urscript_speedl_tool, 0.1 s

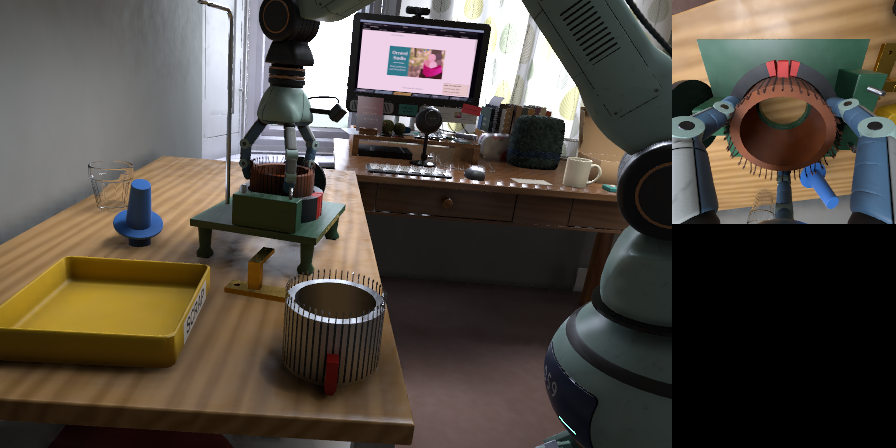R -77 188 858, 0 100 0, -68 0 -73, 103, tips 0 -61 147, 51 30 147, -51 30 147. Base. Camera 320, 3 30 95, 100 -8 0

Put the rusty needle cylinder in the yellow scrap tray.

speedl(in_tool([0.000, -0.001, -0.105, 0.00, 0.00, 0.00]), a=5)
rq_move(97)
set_thumb([0.000, 0.000, 0.000])
set_index([0.000, 0.000, 0.000])
set_middle([0.000, 0.000, 0.000])
set_base([0.000, 0.000, 0.00])
